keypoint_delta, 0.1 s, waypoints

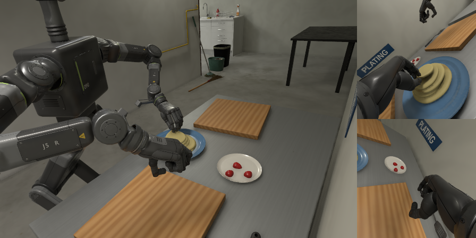R -46 404 456, 14 99 3, 97 -14 22, 22, tips 16 21 106, 17 72 108, 6 44 74, -10 40 66, -21 39 59. L -66 512 855, 27 87 -42, -46 50 73, 2, tips 15 -40 124, 21 -56 125, 4 -58 124, -13 -53 122, -27 -55 110. Base. Camera 579, -4 47 88, 100 8 0

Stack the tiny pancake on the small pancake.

R501499501502500499493502498t500500500i500501500m500500500r500500500l500499500 L500502502496505509506494493t500507501i500495501m500498500r500491500l499492500 B500499501
